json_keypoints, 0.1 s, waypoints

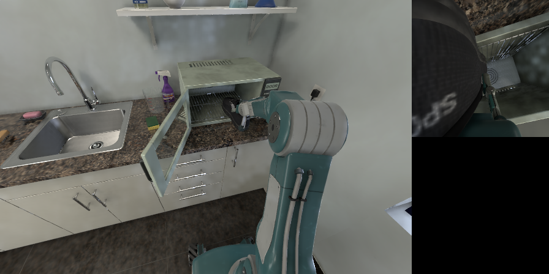R 684 -76 1048, 79 19 -59, -6 97 22, 6. Base. Head -6 43. Camera 25 146 1488, 73 -7 -68, -10 -100 0
{"arm": {"points": [589.4, -98.1, 1118.3, 684.8, -88.4, 1045.0, 683.2, -63.1, 1050.9]}, "base": [0.0, 0.0, 0.000], "head": [-0.099, 0.749]}

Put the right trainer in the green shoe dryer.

{"arm": {"points": [641.6, -91.0, 1115.2, 736.8, -78.1, 1042.7, 735.6, -58.5, 1047.4]}, "base": [0.2, -0.5, 0.000], "head": [-0.094, 0.749]}
